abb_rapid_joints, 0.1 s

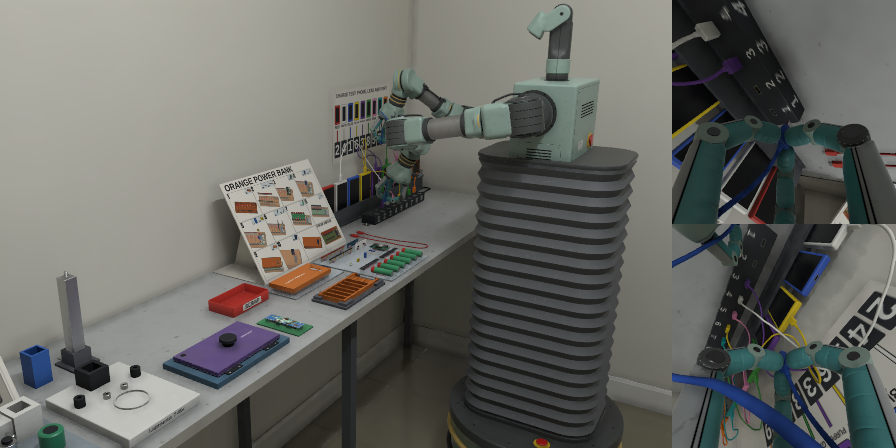R joints 70 14 -41 80 94 -139 91, 665 -137 277, 38 0 -92, 92 1 38, 7, tips 0 -10 132, 11 5 132, -12 6 132. L joints 79 4 -102 82 78 -89 115, 592 -43 94, 47 2 -88, -88 -1 -47, 9, tips 0 10 133, 12 -5 133, -14 -6 133. Torso joints 385. Base. Camera -471 1924 679, 52 -80 -29, -84 -54 0
T_ROB_R: MoveAbsJ [70.5,14.3,-41.5,79.6,93.6,-139.2,91.0], vmax, fine, tool0;
T_ROB_R: g_MoveTo 7.3;
T_ROB_R: Set_thumb [0.0,-9.6,132.0];
T_ROB_R: Set_index [10.9,5.0,132.2];
T_ROB_R: Set_middle [-12.1,5.5,132.3];
T_ROB_L: MoveAbsJ [79.5,3.9,-101.8,81.9,77.6,-88.9,114.5], vmax, fine, tool0;
T_ROB_L: g_MoveTo 9.5;
T_ROB_L: Set_thumb [0.0,9.9,133.0];
T_ROB_L: Set_index [12.4,-5.3,133.4];
T_ROB_L: Set_middle [-13.7,-5.7,133.2];
Set_torso [384.6];
Set_base [0.0,0.0,0.0];

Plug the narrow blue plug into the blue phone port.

T_ROB_R: MoveAbsJ [71.9,12.9,-41.0,74.8,93.1,-138.6,88.3], vmax, fine, tool0;
T_ROB_R: g_MoveTo 6.8;
T_ROB_R: Set_thumb [0.0,6.5,118.0];
T_ROB_R: Set_index [-13.0,-7.0,110.1];
T_ROB_R: Set_middle [11.8,-6.8,110.8];
T_ROB_L: MoveAbsJ [76.5,1.9,-100.7,71.4,74.4,-82.6,105.7], vmax, fine, tool0;
T_ROB_L: g_MoveTo 7.5;
T_ROB_L: Set_thumb [0.0,-6.9,118.0];
T_ROB_L: Set_index [-13.6,7.6,109.9];
T_ROB_L: Set_middle [12.2,7.1,110.6];
Set_base [-0.1,0.2,0.0];
